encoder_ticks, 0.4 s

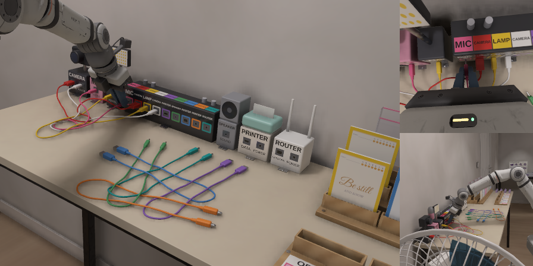R joints 1 29 86 -14 38 26, 739 -49 49, 45 -16 -88, -32 -95 0, 9. Torso joints 271. Camera -368 -555 508, 89 21 -41, 27 -96 8
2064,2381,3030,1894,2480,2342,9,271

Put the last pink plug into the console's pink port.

2068,2400,3000,1900,2490,2333,0,271
